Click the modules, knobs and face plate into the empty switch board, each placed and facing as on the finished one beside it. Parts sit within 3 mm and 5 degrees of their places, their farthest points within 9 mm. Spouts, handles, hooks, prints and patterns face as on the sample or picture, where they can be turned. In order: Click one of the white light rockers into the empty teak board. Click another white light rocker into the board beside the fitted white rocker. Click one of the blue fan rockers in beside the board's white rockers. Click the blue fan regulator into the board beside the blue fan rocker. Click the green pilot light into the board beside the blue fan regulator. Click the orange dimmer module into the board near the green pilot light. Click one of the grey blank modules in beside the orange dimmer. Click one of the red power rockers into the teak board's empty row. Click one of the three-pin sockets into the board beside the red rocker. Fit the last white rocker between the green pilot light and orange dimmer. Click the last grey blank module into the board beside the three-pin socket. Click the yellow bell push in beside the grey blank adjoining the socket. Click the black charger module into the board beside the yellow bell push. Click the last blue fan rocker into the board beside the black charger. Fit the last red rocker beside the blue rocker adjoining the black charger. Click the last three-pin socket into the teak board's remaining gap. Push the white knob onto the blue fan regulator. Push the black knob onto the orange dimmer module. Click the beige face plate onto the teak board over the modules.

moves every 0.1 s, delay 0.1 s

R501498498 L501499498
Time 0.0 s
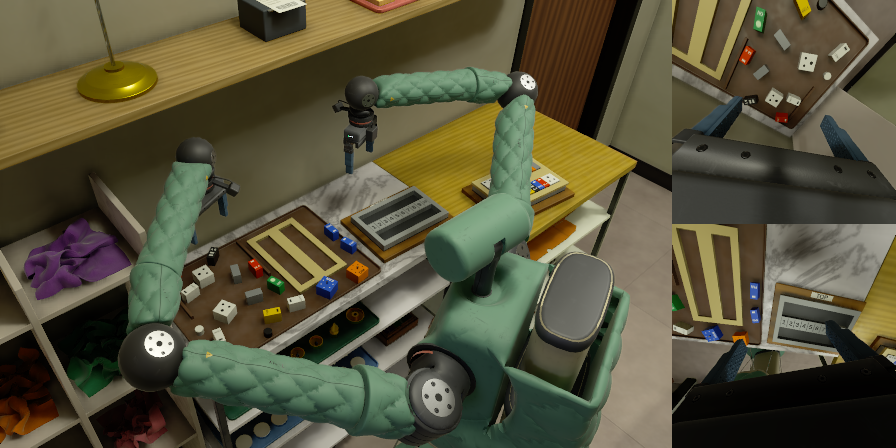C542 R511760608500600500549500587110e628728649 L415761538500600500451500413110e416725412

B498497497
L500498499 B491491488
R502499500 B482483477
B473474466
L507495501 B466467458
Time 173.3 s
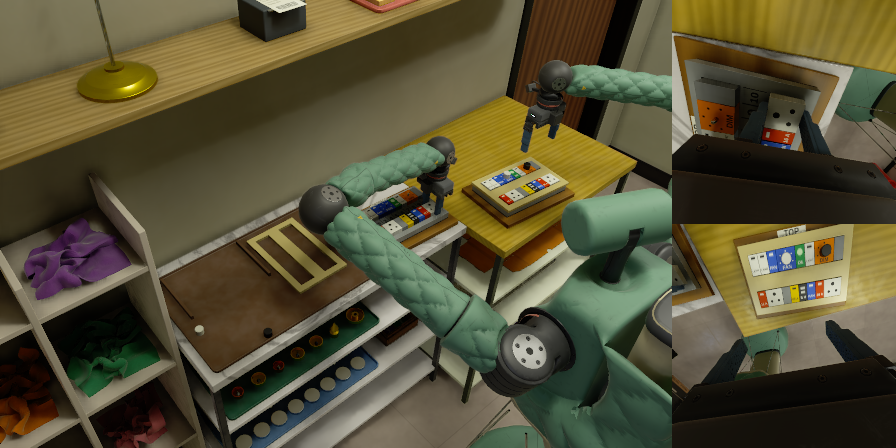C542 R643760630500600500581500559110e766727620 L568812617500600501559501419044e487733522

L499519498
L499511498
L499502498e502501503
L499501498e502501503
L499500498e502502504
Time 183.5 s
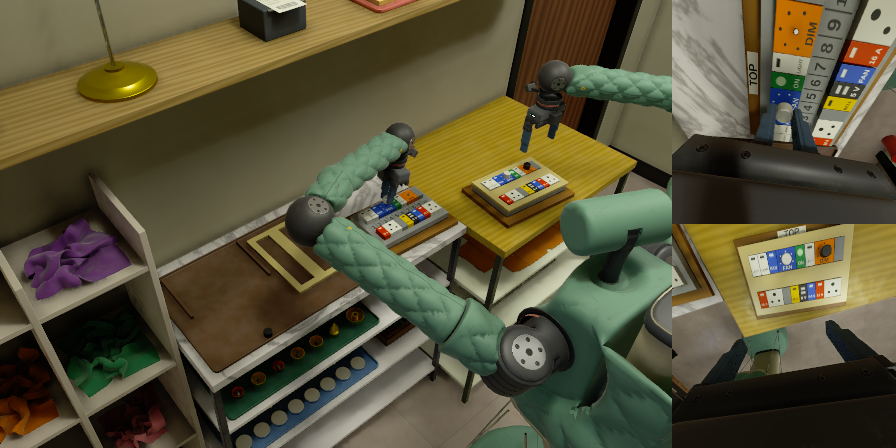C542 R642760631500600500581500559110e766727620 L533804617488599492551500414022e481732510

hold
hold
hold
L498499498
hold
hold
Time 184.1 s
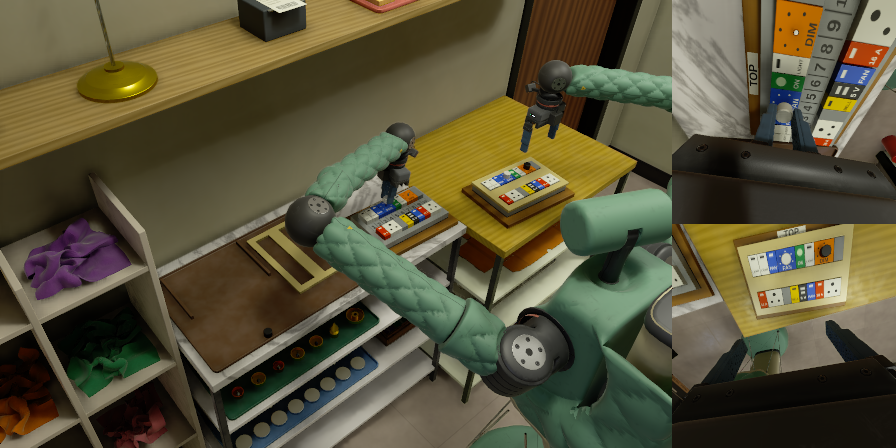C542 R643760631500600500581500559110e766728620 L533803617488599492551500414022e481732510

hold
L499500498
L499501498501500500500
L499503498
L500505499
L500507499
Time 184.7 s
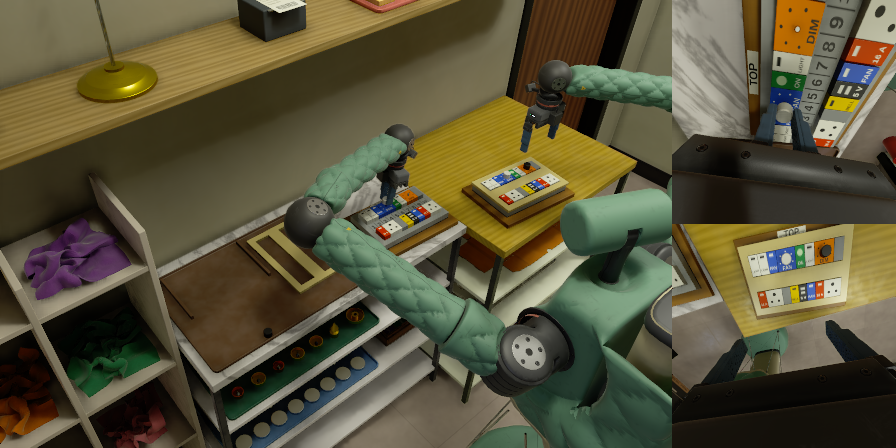C542 R643760631500600500581500559110e766728620 L532805617488599493551500414022e480732510

L500508499
L500509498
L499511498
L499513498
L499516498
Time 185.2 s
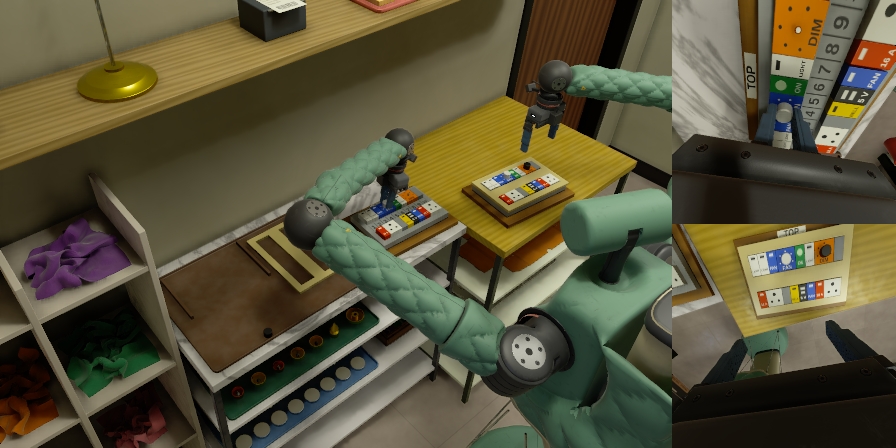C542 R643760630500600500581500559110e766727620 L532808617488599494551501414022e480734510

L499516498
L499514498
L499506498
L499499498
L499498498
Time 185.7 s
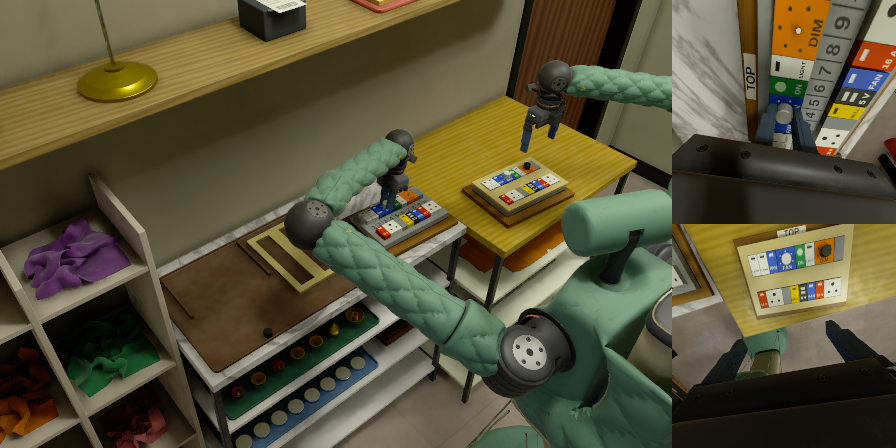C542 R643761631500600500581500559110e766727620 L533809617488599493551500414022e480735511

hold
hold
hold
L499498498500500500514
hold
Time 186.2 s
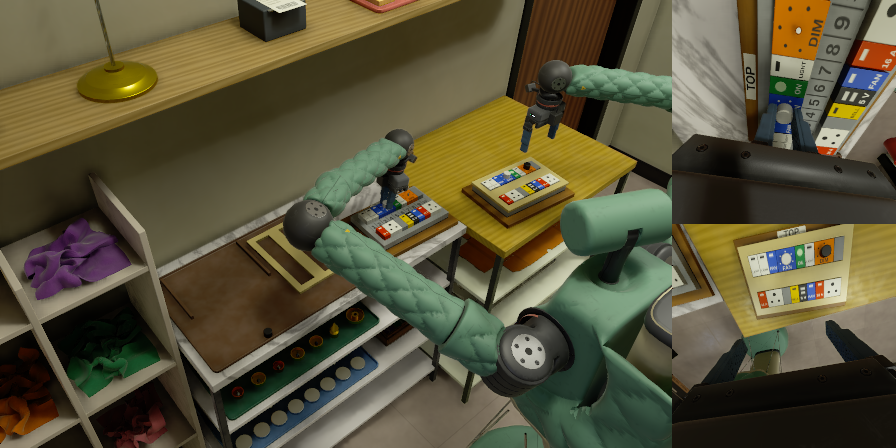C542 R643760631500600500581500559110e766728620 L532809617488599493551500414021e479735510

hold
hold
L500497499
L500490499e504496505
L499482497
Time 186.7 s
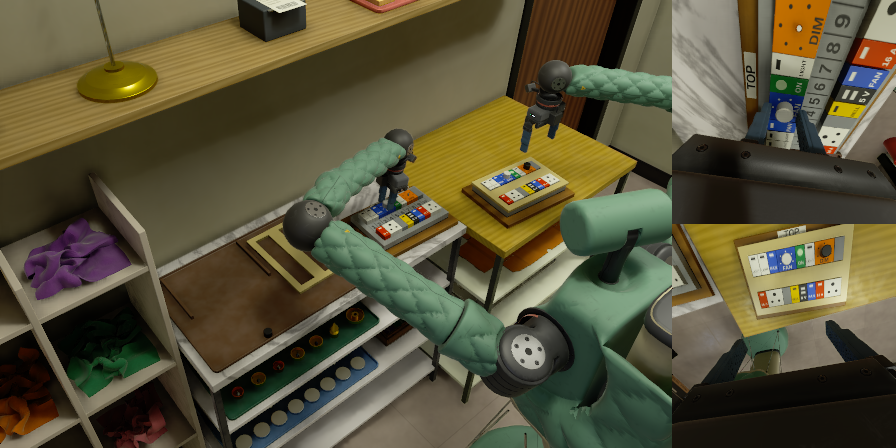C542 R642760631500600500581500559110e766728620 L532808617488599493551500414035e479735510

L491479485
L481480471
L469486458
L463493449e479504452
L462498447e480505448
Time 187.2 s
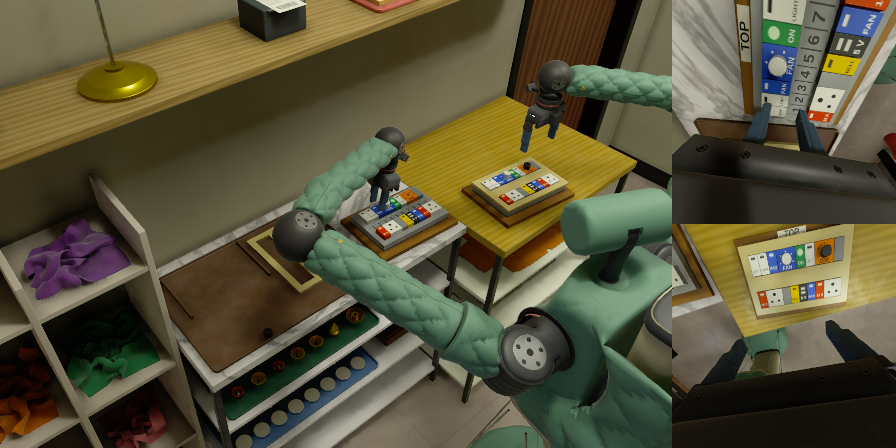C542 R642760630500600500581500559110e766727620 L523800604488599494551500414035e474731497

L463498446e481508445
L464499447e483512445
L463499447e486514446
L462499446e488515443
L462499447e491516443
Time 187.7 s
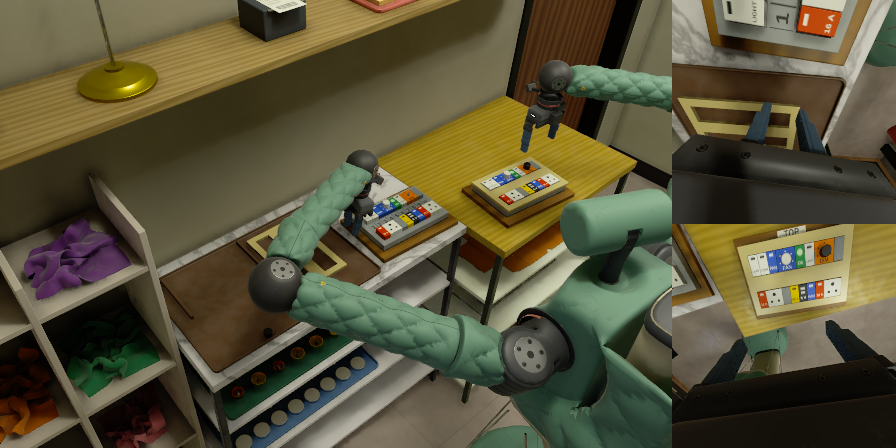C542 R643760631500600500581500559110e766728620 L503799576488599494551500414035e464735465

L461499445e494517441
L462499446
L463499447
L462499446
L462499447e505523446
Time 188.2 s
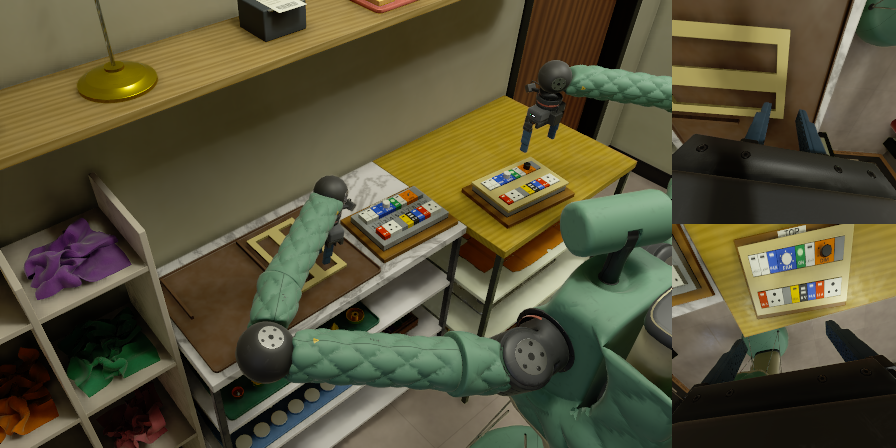C542 R642760630500600500581500559110e766728620 L484799550488599494551500414035e462746431

L463499447e508522448
L463498447e510524450
L463499448e512525452
L462502447
L465507450
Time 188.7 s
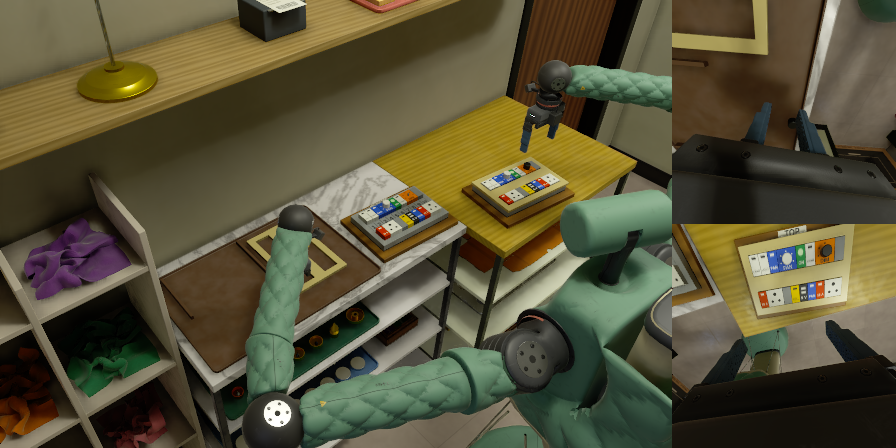C542 R642760630500600500581500559110e766728620 L462800519489599494551500414035e467760400

L471514458
L478522467
L488521482
L496516493
L500509499
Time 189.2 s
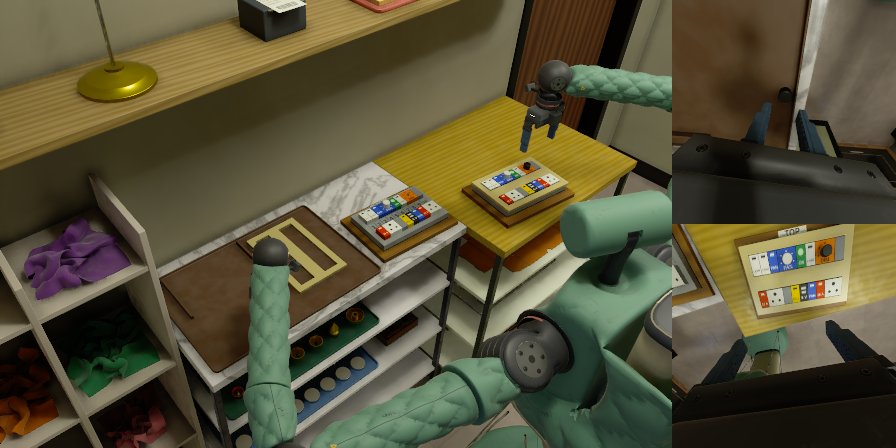C542 R642760630500600500581500559110e766728620 L450809502489599493551500414035e474773383

hold
hold
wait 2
L502498500
L503498501
L503498501
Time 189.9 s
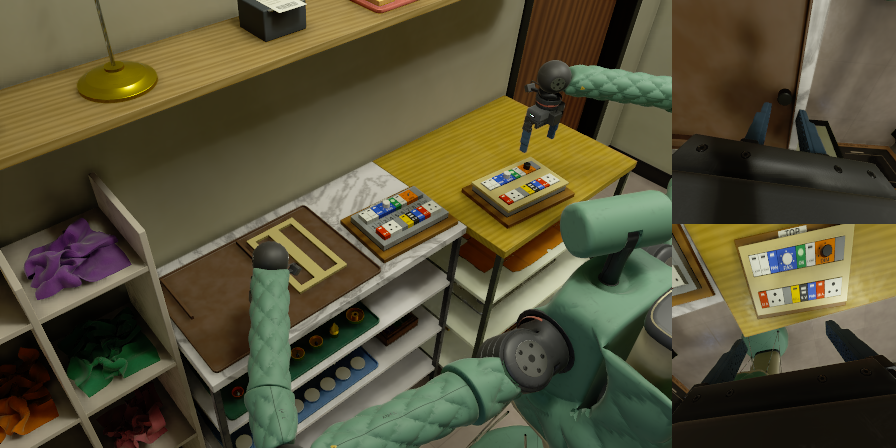C542 R642760630500600500581500559110e766728620 L450811502488599493551500414035e474774382

hold
hold
L501508500
L501517500
L501521500499501501500
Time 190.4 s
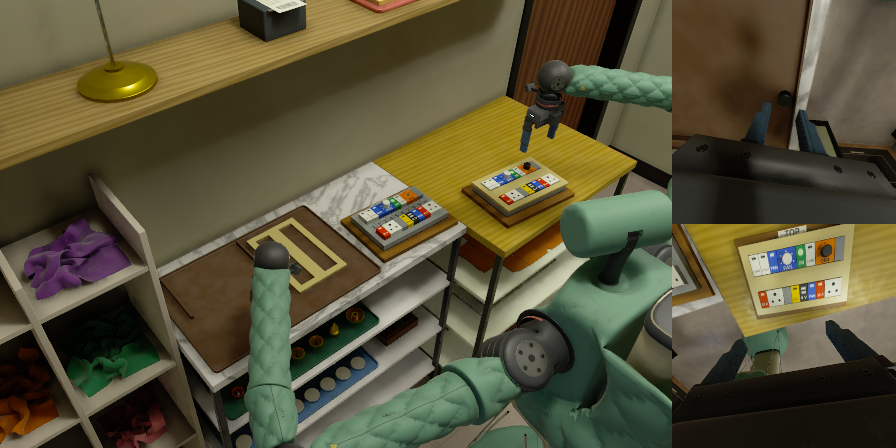C542 R642760630500600500581500559110e766728620 L450812503488599493551500414035e474774382

L501517500
L501511500500500500500
L502505499501500500465
L502501499500500500500
hold
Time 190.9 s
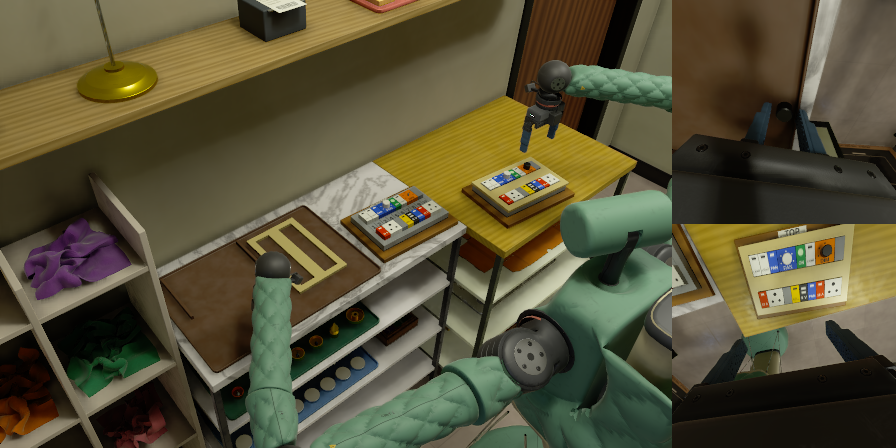C542 R642760630500600500581500559110e766728620 L450820503488599493550500414035e474775382

L501501500
hold
hold
hold
hold
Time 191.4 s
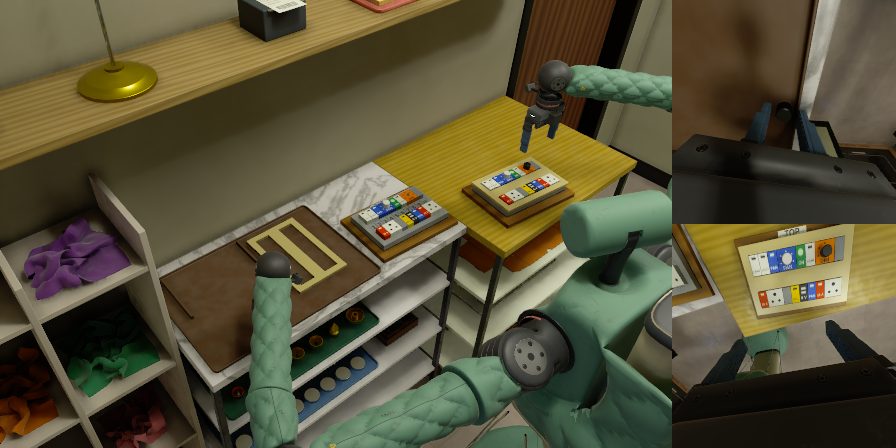C542 R642760630500600500581500559110e766728620 L450820503488599492550499414036e474775382

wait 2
L500500500
L500493500
L501482501
L503466502
L506456505e495485511
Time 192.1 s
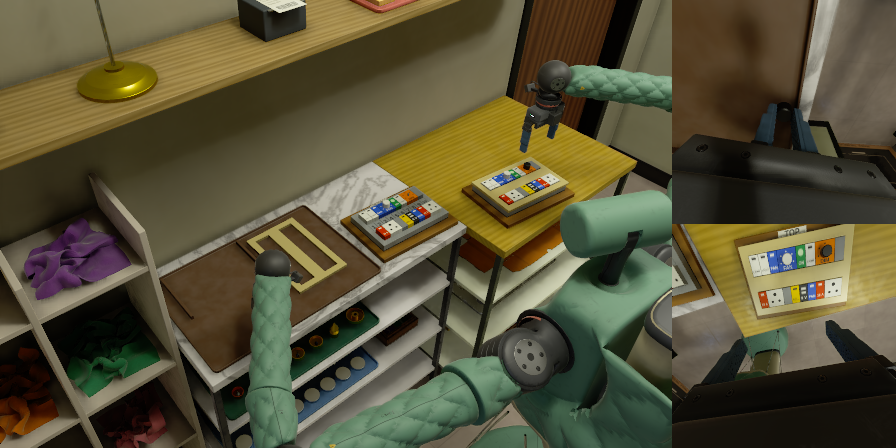C542 R642760630500600500581500559110e766728620 L450817503488599493550500414021e474774382

L516454518e489476524
L527460533e485469534
L536476544500500500500
L541489550
L542497551
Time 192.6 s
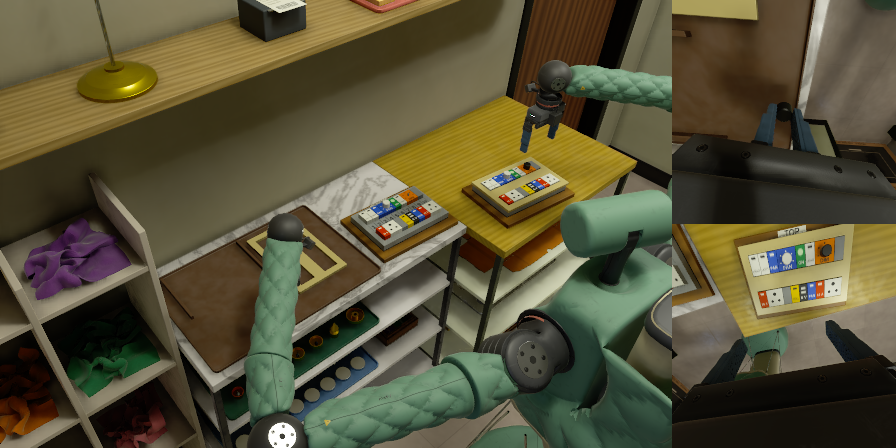C542 R642760630500600500581500559110e766728620 L460798515487599493550500414021e469763395

L542498550e487470556
L542498551e489470559
L542498551e492471561
L541499550e495473563
L541499551
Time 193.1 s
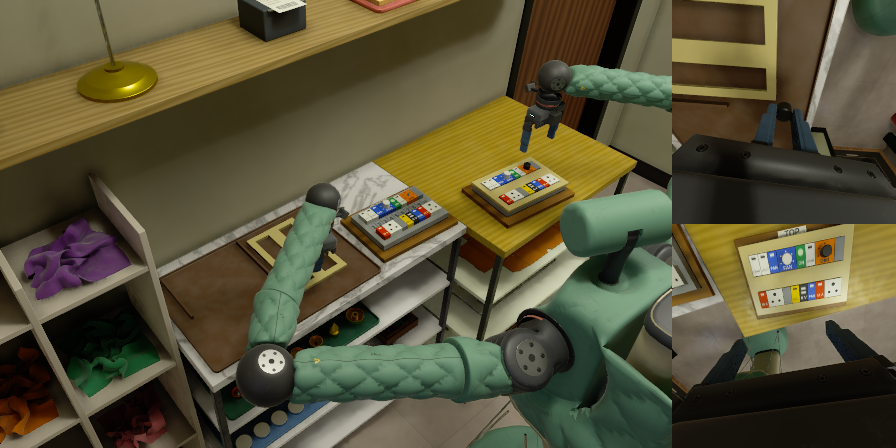C542 R642760630500600500581500559110e766728620 L482798543488599492551500414021e463747423

L541499550
L541499550e503483567
L540499550e507482567
L540498549e511484567
L541498549e513488567
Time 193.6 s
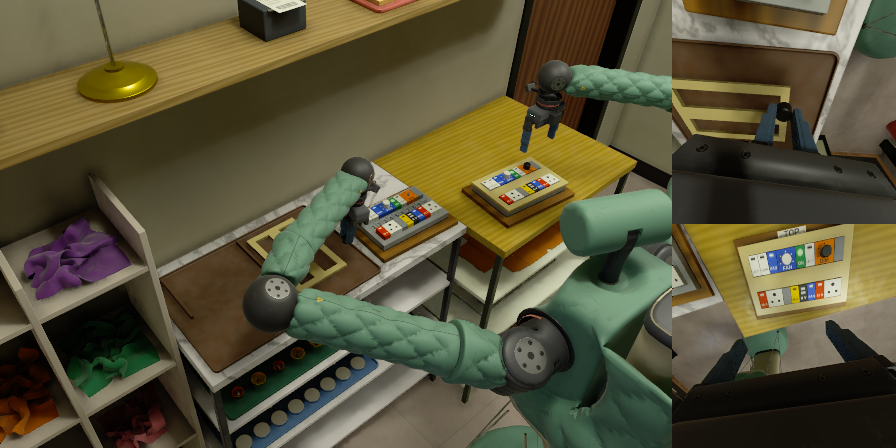C542 R642760631500600500581500559110e766728620 L503798570488599492551500414021e464736457

L540498549e516491566
L541498551e519492567
L539499549e522495564
L539499549e525496563
L540499549e527498562
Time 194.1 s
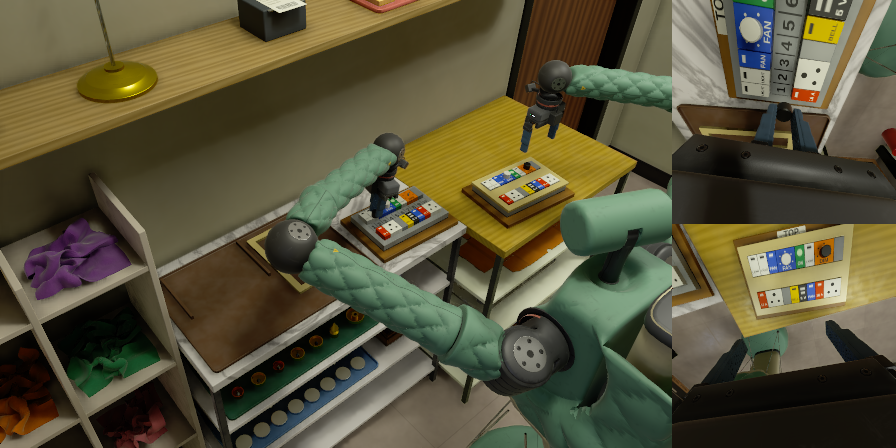C542 R643760631500600500581500559110e766728620 L525798598488599492551500414021e473729491

L540499549e530500561
L539501548e531503558
L534504542e529507551
L529507535e526509543
L518510522e518510530
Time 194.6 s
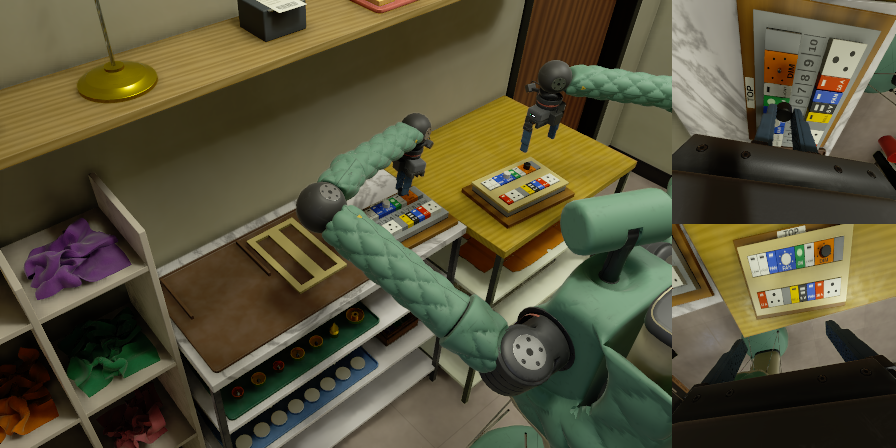C542 R643760631500600500581500559110e766727620 L546799624488599492550499414021e488728520

L509511511
L503506503
hold
hold
hold
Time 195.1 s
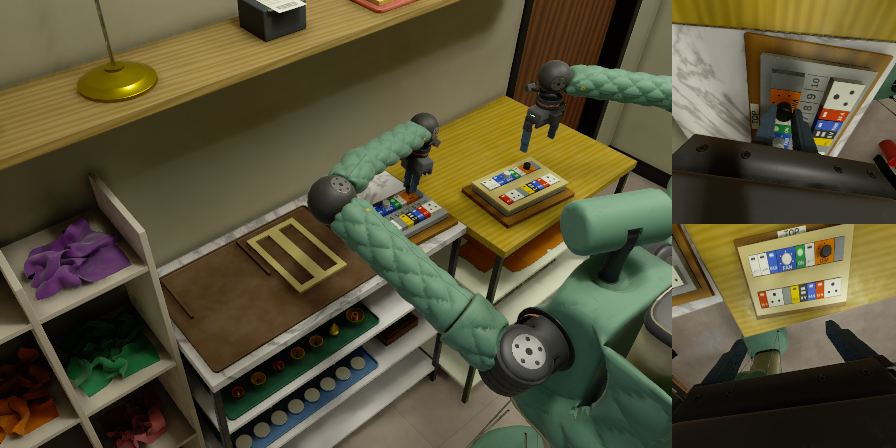C542 R642760630500600500581500559110e766727620 L551803631488599493550500414021e493730527

hold
hold
L499499498
L498499497
hold
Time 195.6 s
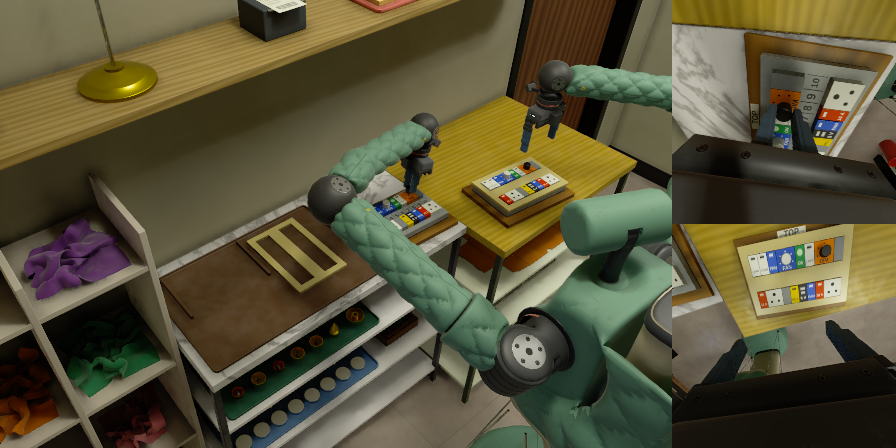C542 R643760631500600500581500559110e766727620 L551803631488599493550500414021e493730527

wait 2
L499499499
L499500499
L499502499
L499505499
L500507498
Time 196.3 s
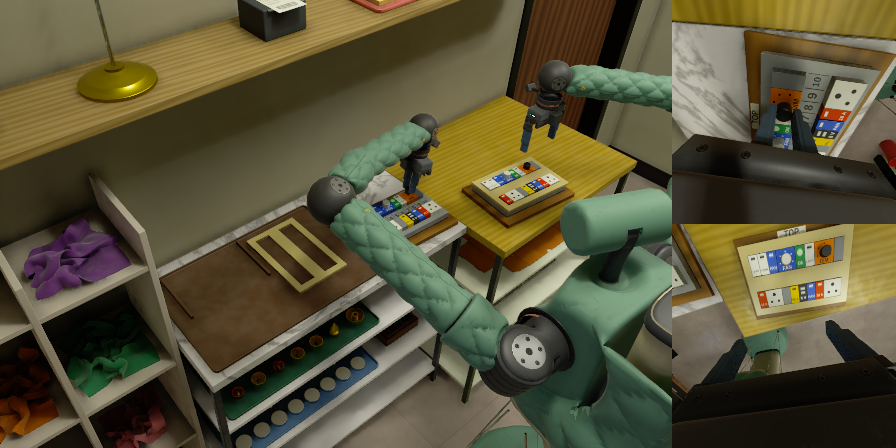C542 R643760631500600500581500559110e766727620 L551804631488599493550500414021e492731527

L500508498
L499511499500499500500
L499512499
L499513499
L499517499
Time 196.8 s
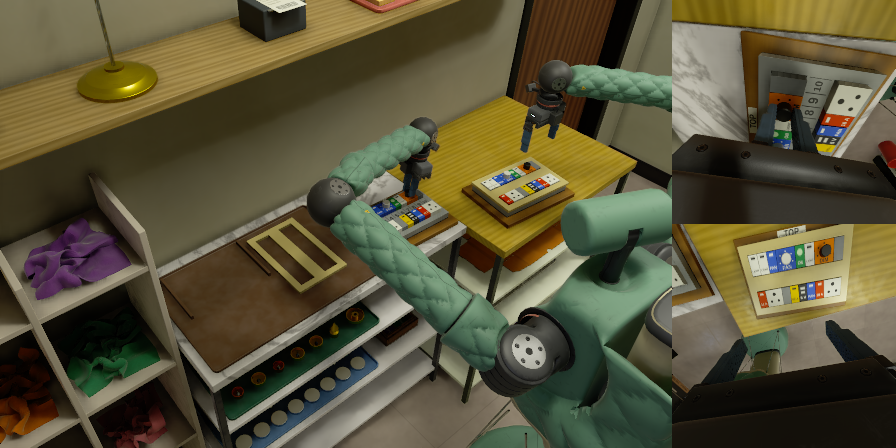C542 R643760630500600500581500559110e766727620 L551807631488599493551500414021e492733528

hold
L499515498
L499506498
L499500498
L499498498
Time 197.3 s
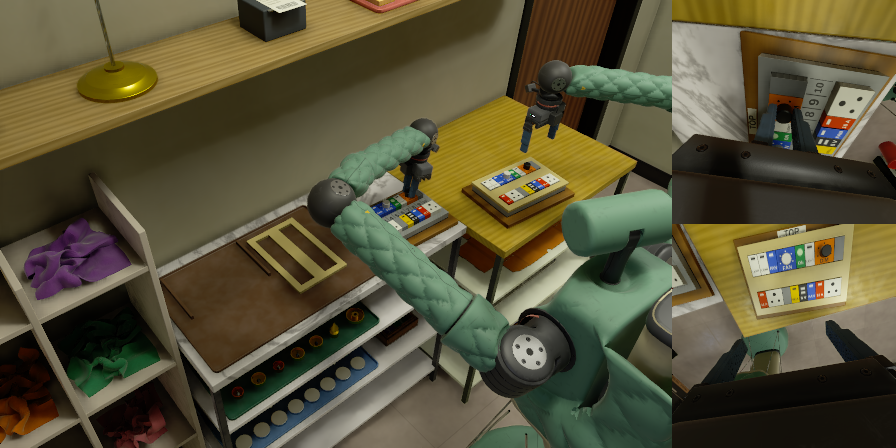C542 R643761631500600500581500559110e766727620 L551808631487599493551500414021e492733528

hold
hold
hold
L499498498500500500514
hold
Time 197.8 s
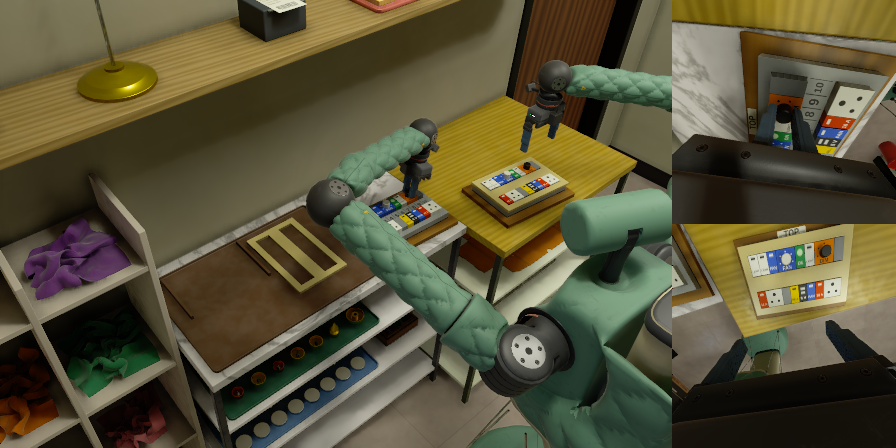C542 R643760631500600500581500559110e766727620 L551808631488599493551500414021e492733528

hold
hold
hold
hold
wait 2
L500497499
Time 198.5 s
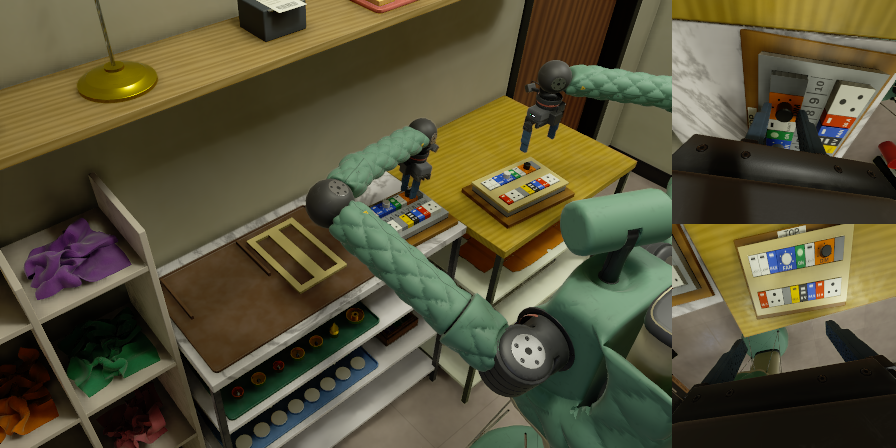C542 R642760631500600500581500559110e766727620 L551808630488599493551500414035e492733528

L500490499
L498483497500501500521
L488478490500505499500
L476478480500510498500e485497479
L462484470499517497500e475502466
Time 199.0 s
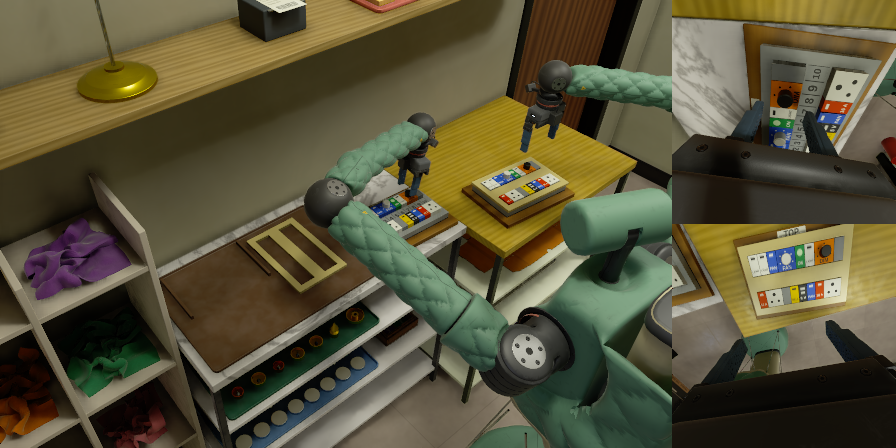C542 R643760631500600500581500559110e766727620 L548801628488599493547499412056e491731525

L454492463499523497500e470510459
L450498461499526496500e468517455
L450499461498527496500e470518453
L450499460499527497500e472518451
L450499460499527497500e475519451
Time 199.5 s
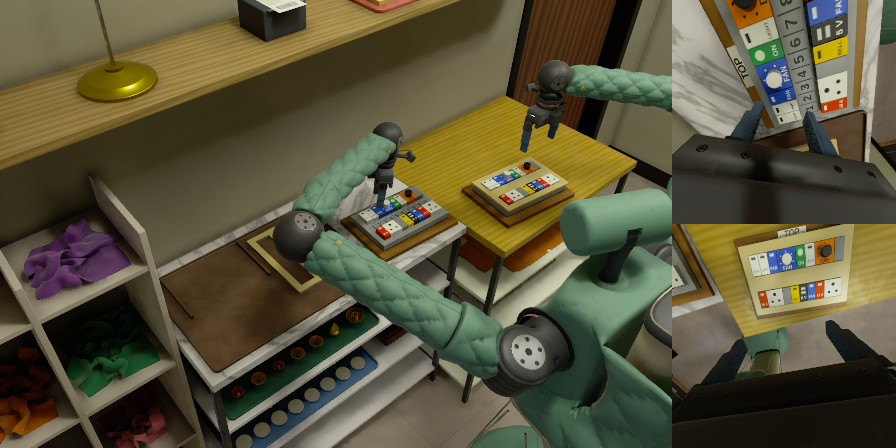C542 R642760631500600500581500559110e766727620 L523799609492600495504496400056e475734500

L450498460499526497500e479518453
L449499460499526497500e481519451
L449499460500527497500e484519452
L450499461500527497500e487519454
L450499461500526497500e489519453
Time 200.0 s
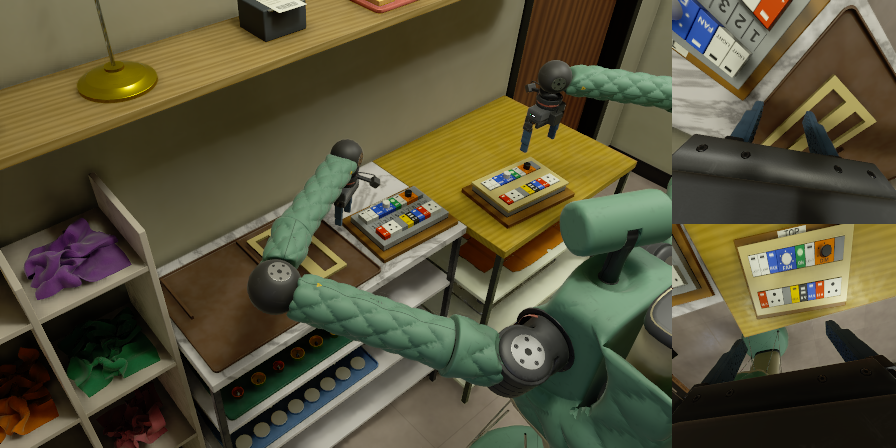C542 R642760630500600500581500559110e766728620 L496798589496600498457497410056e463743471

L452499461500526498500e492518457
L457499466501523498500e495515464
L464499471501518499500e497512470
L474499479500511500500e499507483
L483498487500505500500
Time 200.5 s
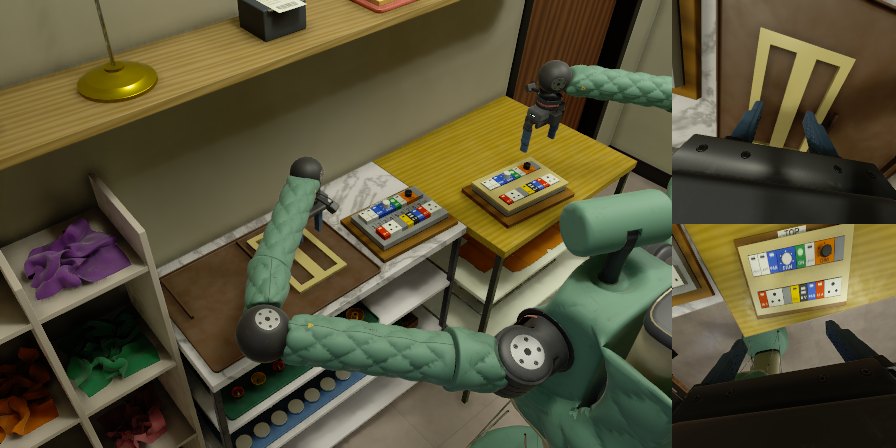C542 R642760630500600500581500559110e766728620 L473798571500600500425500434056e459751447

L493498494
L498498497
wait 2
L501499499
hold
L502499500
L502499500
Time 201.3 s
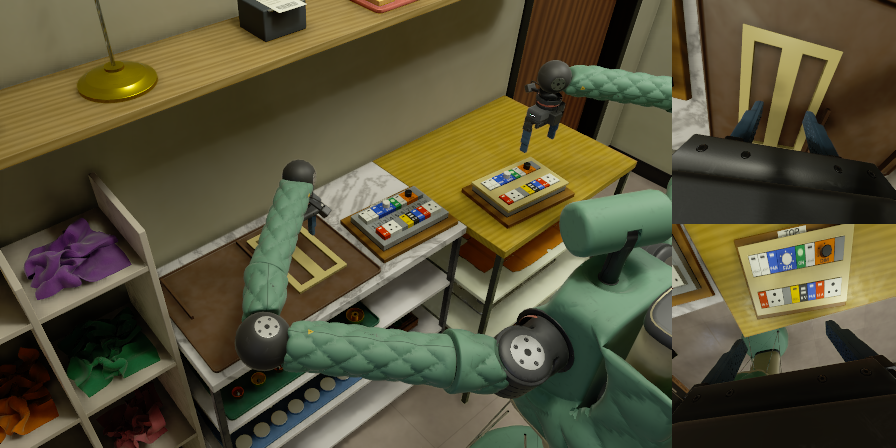C542 R642760630500600500581500559110e766728620 L470798569500600500423500436056e459753443

hold
hold
L497506504
L493514509
L490524513
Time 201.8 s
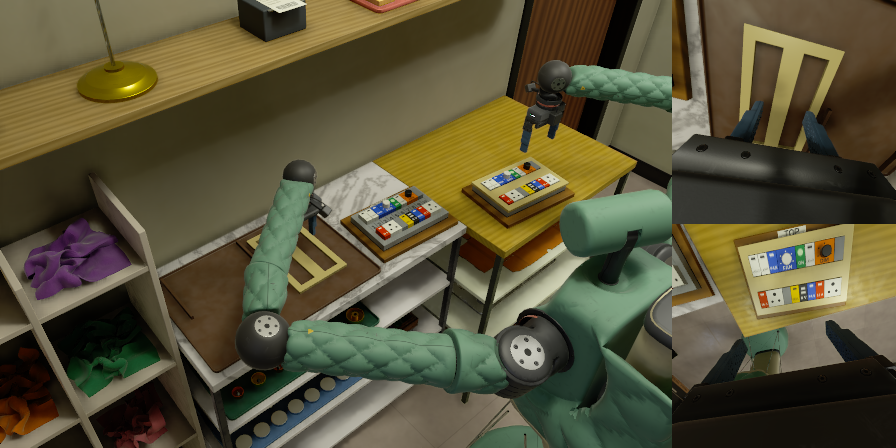C542 R642760630500600500581500559110e766728620 L470799570500600500423500436056e459753444

L488531514
L490533512e498510518
L493531508
L496523504500500501500
L498518501
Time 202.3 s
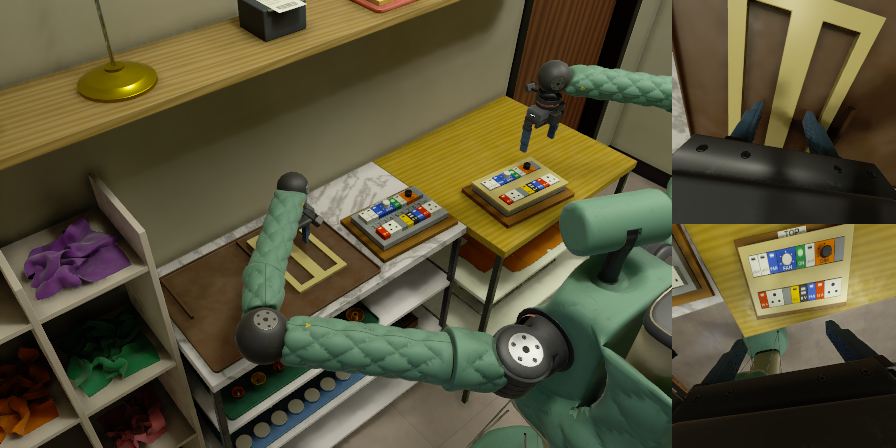C542 R642760631500600500581500559110e766728620 L465815576500600500423500436056e458757450

L500510500
L501505500500500500460
L501501500500500500460
L501499499500500500460
L501499499500501500490
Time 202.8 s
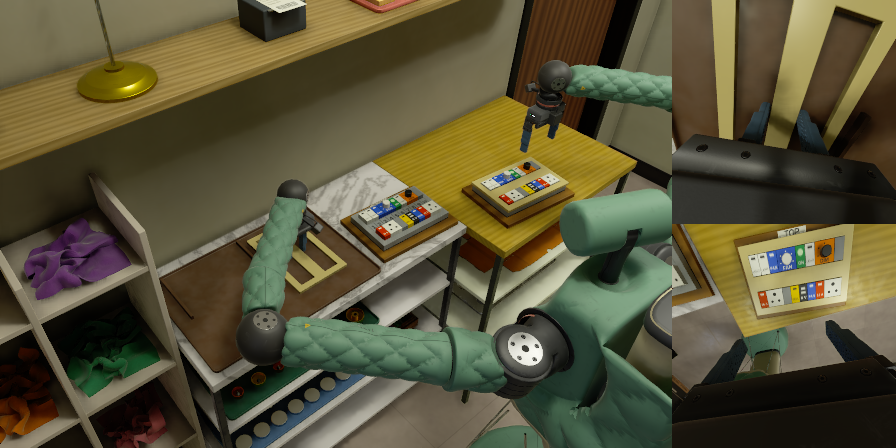C542 R642760630500600500581500559110e766728620 L464821577499600499423499436036e458760451

L500497499500500500490
L500491499500500500490
L500481499
L501468499
L504459500500497500500e503484507
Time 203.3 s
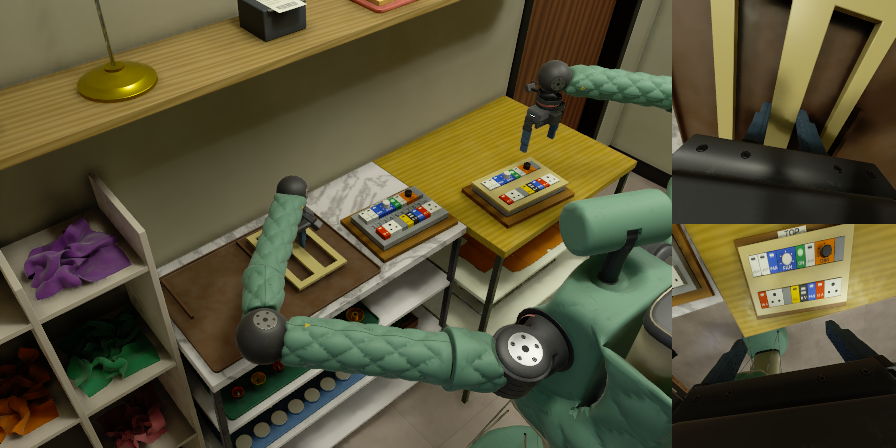C542 R642760631500600500581500559110e766728620 L464816577500600499423499436036e458759451

L517455507501488500500e504480514
L532459513500478500500e505479523
L545472520500472500500e505483531
L553487523500471500500e505488535
L558495525500470499500e507487540
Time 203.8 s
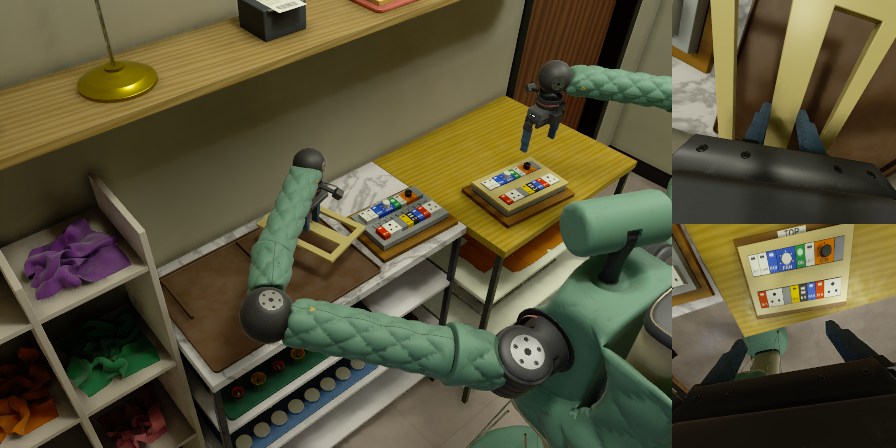C542 R642760630500600500581500559110e766728620 L479798584499600500449499414036e460749457

L556498524500470499500
L556498524501470500500
L558498524501469500500e512487544
L557498523501469500500e514486544
L556498523500470499500e516487545
